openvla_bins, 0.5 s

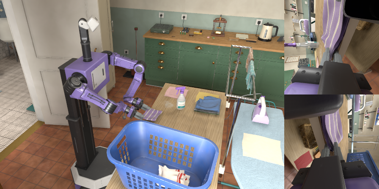R 0 195 2004, 89 46 -3, 35 -73 -58, 18. L 56 132 2110, 89 46 -3, -36 73 59, 17. Base. Camera 2032, -1 -85 -53

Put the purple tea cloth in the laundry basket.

128 127 127 128 128 128 24 128 127 128 128 128 128 24 128 128 128
